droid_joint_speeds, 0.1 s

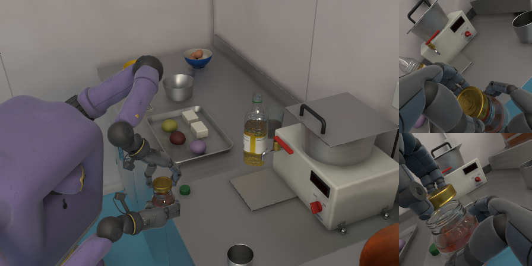R joints 61 24 -63 111 -140 37 -86, 502 86 77, -17 92 -36, 98 19 1, 63, tips 16 -2 106, 26 76 107, 7 76 107. L joints 136 18 -107 110 89 -96 123, 500 92 159, -1 0 -100, -79 -61 1, 51, tips 17 -6 106, 26 -72 106, 7 -72 106. Torso joints 237. Camera 1016 -771 978, -35 76 -55, 92 39 -4

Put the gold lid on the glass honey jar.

[0.00, -0.01, 0.00, -0.01, 0.00, 0.00, 0.00, 0.42, 0.000, 0.000, 0.000, 0.000, 0.000, 0.000, 0.000, 0.000, 0.000, 0.04, -0.15, -0.11, 0.16, -0.23, -0.09, 0.28, 0.56, 0.000, 0.000, 0.000, 0.000, 0.000, 0.000, 0.000, 0.000, 0.000, 0.000]
